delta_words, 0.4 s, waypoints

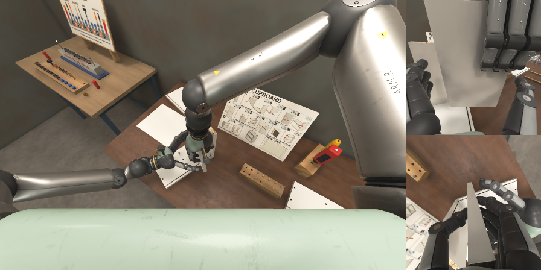R -10 545 258, 1 100 -1, -94 0 -34, 9, tips 0 -13 143, 23 13 146, 0 13 146, -23 14 146. L -45 576 288, 94 -1 35, 35 0 -94, 126, tips 0 88 137, 23 -86 139, 0 -86 139, -23 -86 139. Base. Head 0 57. Camera 773, 0 84 54, 100 0 0

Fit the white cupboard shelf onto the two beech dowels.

R left 1 up 1 near 1 tipaway 0 close 9t500534478i500477489m500477489r500478490 L left 77 up 3 near 12 tipaway 7 ccw 1 tipleft 7t500491506i500508505m500509506r500509506 B500500500
